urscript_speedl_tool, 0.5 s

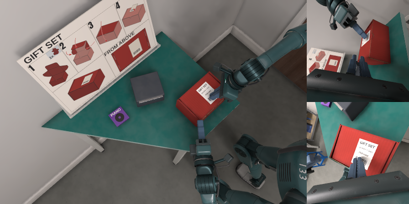R 222 937 348, -42 90 -9, 21 19 96, 1. L 161 914 228, -1 12 99, 12 99 -12, 11. Base. Camera 1045, -1 94 33, 100 1 0

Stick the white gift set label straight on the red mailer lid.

speedl(in_tool([0.001, 0.141, -0.173, 0.00, 0.01, 0.00]), a=5) # right
rq_move(97) # right
speedl(in_tool([-0.037, -0.061, -0.049, 0.00, 0.00, 0.00]), a=5) # left
rq_move(74) # left
set_base([0.000, 0.000, 0.000])
